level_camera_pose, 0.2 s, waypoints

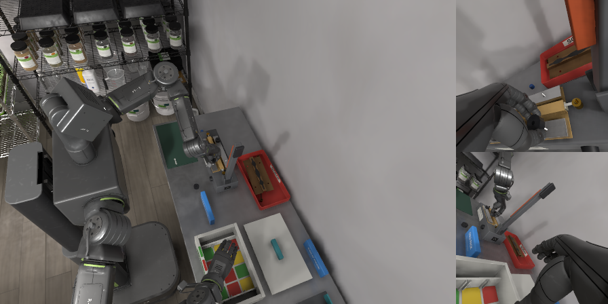R 41 937 267, 17 89 42, 34 -45 83, 81, tips 13 -11 103, 18 89 104, 3 89 105, -11 90 102, -24 88 86. L 4 1028 711, 0 100 0, -67 0 -74, 16, tips 13 -25 104, 20 -53 105, 5 -54 105, -9 -35 47, -18 -35 42. Base. Camera 1978, 5 80 59, 100 -7 0
R510734317517589542534455583081t500500500i500500500m500500500r500500500l500500500 L501757428500600500433500426016t500500500i500500500m500500500r500500500l500500500 B500500500

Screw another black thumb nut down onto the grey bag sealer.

L501757428500600500433500426002t502480492i498510497m500511496
